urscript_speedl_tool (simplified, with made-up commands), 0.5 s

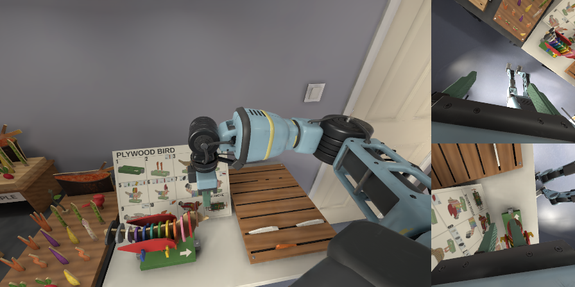R -28 401 342, -1 100 1, 15 1 -99, 28. L -401 139 11, 0 100 0, 88 0 48, 110. Base. Head -28 32. Camera 599, 0 53 85, 100 0 0

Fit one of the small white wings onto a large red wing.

right: speedl(in_tool([0.244, 0.020, 0.045, 0.00, 0.01, 0.00]), a=5)
right: rq_move(189)
left: speedl(in_tool([0.000, 0.000, 0.000, 0.00, 0.00, 0.00]), a=5)
left: rq_move(0)
set_base([0.000, 0.000, 0.000])
set_head([0.00, 0.00])
